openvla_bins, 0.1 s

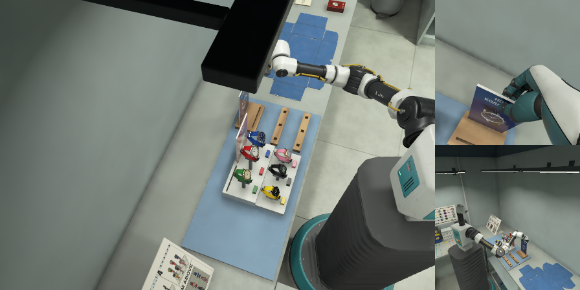R 109 -235 1479, -9 67 74, -94 -31 17, 0, tips 15 39 125, 21 55 125, 4 55 125, -12 54 122, -28 54 110. Base. Camera 1397, -7 -49 -87

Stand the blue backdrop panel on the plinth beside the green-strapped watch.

126 128 121 127 128 127 1 128 128 128 128 128 128 128 128 128 128 128 128 128 128 128 128 128 128
